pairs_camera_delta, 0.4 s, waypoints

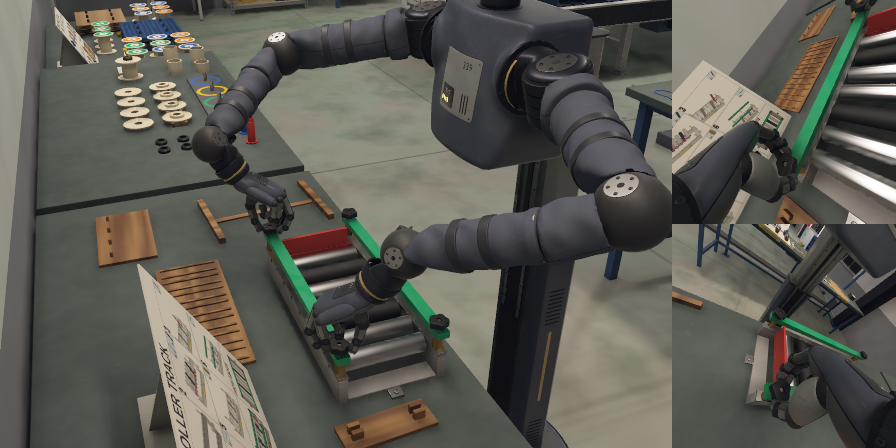R -141 4 1470, 2 87 49, 100 0 -4, 28, tips 15 24 124, 24 67 125, 6 67 125, -10 40 61, -21 40 55. L 7 197 1122, 2 88 48, 97 10 -23, 27, tips 15 -27 124, 24 -69 125, 6 -69 125, -10 -40 60, -21 -40 54. Base. Camera 830, -2 -87 -49

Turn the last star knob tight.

R: position x=+0 y=-1 z=+0 rotation rx=+0.4 ry=+19.5 rz=+11.2 grip=-15 thumb thumb_x=+1 thumb_y=+9 thumb_z=-2 index index_x=-1 index_y=-4 index_z=-1 middle middle_x=-1 middle_y=-5 middle_z=-1 ring ring_x=+0 ring_y=+1 ring_z=-4 little little_x=+0 little_y=+1 little_z=-2 | L: position x=-1 y=+0 z=-1 rotation rx=+0.9 ry=+21.5 rz=+11.9 grip=-14 thumb thumb_x=-1 thumb_y=-8 thumb_z=-2 index index_x=-1 index_y=+4 index_z=-1 middle middle_x=+0 middle_y=+6 middle_z=-2 ring ring_x=+0 ring_y=+0 ring_z=-3 little little_x=+0 little_y=-1 little_z=-3
